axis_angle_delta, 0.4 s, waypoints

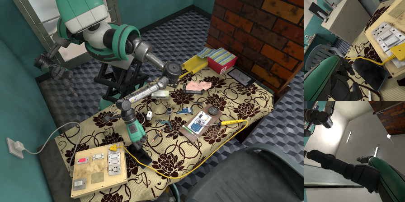R 528 125 349, 85 47 22, -52 73 45, 93, tips 120 18 57, 23 122 116, 4 129 120, -9 31 73, -18 34 65. L 518 477 64, -10 15 -98, -73 -68 -3, 10, tips 17 -29 106, 18 -63 107, 6 -43 74, -10 -40 66, -21 -39 59. Camera 799 755 937, -50 -30 -81, -44 90 -7

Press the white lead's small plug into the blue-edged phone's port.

right position: 0.6 1.1 -4.8; rotation: 0.02 1.00 0.10 18.6; gripper: 9.2; thumb: 0.0 0.0 0.0; index: 0.0 0.1 -0.2; middle: 0.0 0.0 0.0; ring: -0.1 0.0 0.1; little: 0.1 0.0 0.0
left position: -1.0 -0.5 -0.4; rotation: -0.03 0.01 1.00 15.9; gripper: 1.0; thumb: 0.1 -0.1 0.0; index: 0.0 -0.1 0.0; middle: 0.0 -0.1 0.1; ring: 0.0 0.1 0.0; little: 0.0 -0.1 0.0
